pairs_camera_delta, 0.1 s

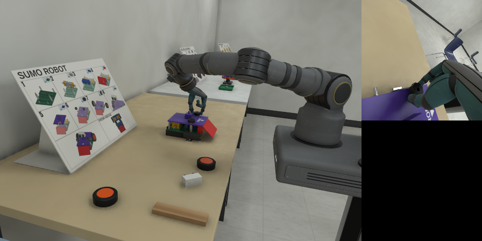R 65 -33 1044, -6 95 32, 92 -7 38, 13, tips 15 22 105, 12 58 106, 6 38 53. Base. Camera 378, 5 -95 -32

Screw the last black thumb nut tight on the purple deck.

position x=-1 y=-7 z=-2 rotation rx=+1.6 ry=-27.2 rz=-9.7 grip=+2 thumb thumb_x=+1 thumb_y=-2 thumb_z=+0 index index_x=+1 index_y=+1 index_z=+0 middle middle_x=+0 middle_y=+0 middle_z=+0 | base forward=+0 left=+0 turn_left=+0.0
